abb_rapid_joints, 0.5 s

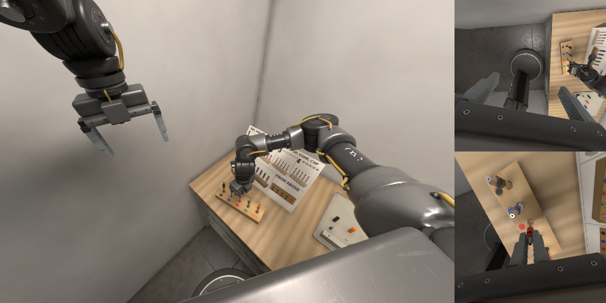R joints 77 24 -105 101 -71 -16 140, 462 -170 122, 1 0 -100, 43 -90 0, 11. L joints 138 17 -110 109 -69 47 -164, 431 119 543, -8 -2 -100, 25 -97 0, 110. Torso joints 889. Base. Camera 128 -19 786, 67 -17 -72, -24 -97 0
T_ROB_R: MoveAbsJ [76.7,24.1,-105.3,100.6,-71.4,-16.0,139.8], vmax, fine, tool0;
T_ROB_R: g_MoveTo 10.8;
T_ROB_L: MoveAbsJ [138.4,17.5,-109.8,108.8,-69.1,46.9,-164.0], vmax, fine, tool0;
T_ROB_L: g_MoveTo 110.0;
Set_torso [889.0];
Set_base [0.0,0.0,0.0];

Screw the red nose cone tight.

T_ROB_R: MoveAbsJ [76.7,24.2,-105.3,100.6,-71.3,-16.0,139.7], vmax, fine, tool0;
T_ROB_R: g_MoveTo 25.8;
Set_base [0.0,-0.1,0.0];
